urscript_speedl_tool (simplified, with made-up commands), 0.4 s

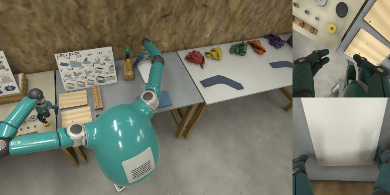R 68 1222 1274, 2 100 1, -94 2 -34, 126, tips 0 -90 136, 12 89 137, -12 89 137. L -546 1092 606, 0 100 -1, 70 0 72, 60, tips 0 39 145, 12 -38 146, -12 -38 146. Base. Camera 1235, 5 81 58, 100 -7 0

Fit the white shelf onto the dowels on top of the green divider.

right: speedl(in_tool([0.000, 0.000, 0.005, 0.00, 0.00, 0.00]), a=5)
right: rq_move(0)
right: set_thumb([0.000, 0.000, 0.000])
right: set_index([0.000, 0.000, 0.000])
right: set_middle([0.000, 0.000, 0.000])
left: speedl(in_tool([0.000, 0.000, 0.000, 0.00, 0.00, 0.00]), a=5)
left: rq_move(133)
left: set_thumb([0.000, 0.000, 0.000])
left: set_index([0.000, 0.000, 0.000])
left: set_middle([0.000, 0.000, 0.000])
set_base([0.000, 0.000, 0.000])
